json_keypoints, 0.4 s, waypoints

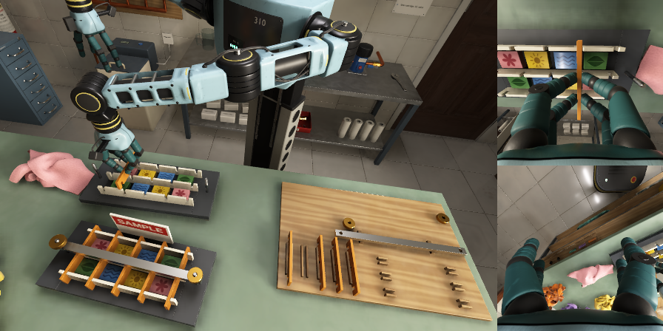R 383 -361 1096, 0 0 -100, 0 100 0, 112, tips 19 -66 131, 19 66 131, -19 66 131, -19 -66 131. L 540 -80 953, -1 4 -100, 51 -86 -4, 0, tips 19 7 130, 19 -9 131, -19 -9 131, -19 7 131. Base. Camera 734 432 1500, -56 -35 -75, -60 80 7
{"right": {"points": [383.1, -361.6, 1215.9, 382.9, -427.3, 1095.8, 382.9, -295.6, 1096.0], "thumb": [18.6, -65.9, 131.1], "index": [18.6, 65.8, 131.2], "middle": [-18.6, 65.8, 131.2], "ring": [-18.6, -65.8, 131.2]}, "left": {"points": [540.8, -84.3, 1072.7, 544.8, -88.5, 952.4, 534.6, -71.3, 953.2], "thumb": [18.7, 6.8, 130.3], "index": [18.6, -9.0, 130.5], "middle": [-18.6, -8.9, 130.9], "ring": [-18.6, 6.6, 131.1]}, "base": [0.0, 0.0, 0.000]}

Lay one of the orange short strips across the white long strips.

{"right": {"points": [383.2, -361.4, 1215.9, 382.9, -427.2, 1095.9, 383.0, -295.5, 1096.0], "thumb": [18.6, -65.8, 131.2], "index": [18.6, 65.7, 131.2], "middle": [-18.6, 65.7, 131.2], "ring": [-18.6, -65.7, 131.2]}, "left": {"points": [542.3, -84.0, 1065.1, 546.0, -88.1, 944.8, 535.7, -71.0, 945.6], "thumb": [18.7, -10.3, 121.2], "index": [18.6, 20.3, 112.3], "middle": [-18.6, 21.8, 110.1], "ring": [-18.6, -23.2, 110.9]}, "base": [0.0, 0.1, 0.000]}
